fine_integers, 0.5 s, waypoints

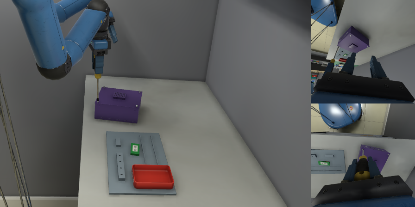R 435 106 217, 8 7 -99, 16 98 9, 31. L 586 331 250, 13 -59 -80, 99 8 11, 44. Base. Camera -184 -1237 735, 51 76 -40, 85 -51 11
43536,10643,21670,2467,30552,1233,3139,58613,33073,25041,17695,18479,-4779,4423,0,0,0

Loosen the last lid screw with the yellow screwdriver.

43691,10277,21333,-14653,26582,270,0,58662,33089,25023,17694,18481,-4787,4423,14,-2,1
